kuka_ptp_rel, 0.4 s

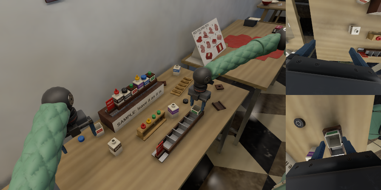R joints 99 44 -103 121 -89 80 -23, 644 -118 89, 0 1 -100, -99 -16 0, 56. L joints 113 71 -101 104 99 -98 33, 711 511 266, 0 0 -100, 0 -100 0, 110. Torso joints 534. Camera 216 522 807, 64 -42 -64, -60 -79 -9

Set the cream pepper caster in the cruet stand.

R: PTP_REL {A1 2.48, A2 4.95, A3 1.49, A4 -3.91, A5 3.38, A6 3.20, A7 -1.92}
R: GRIP(65.8)
L: PTP_REL {A1 0.03, A2 -0.08, A3 0.02, A4 -0.06, A5 0.03, A6 -0.07, A7 0.02}
SET_torso({t1 -0.8})
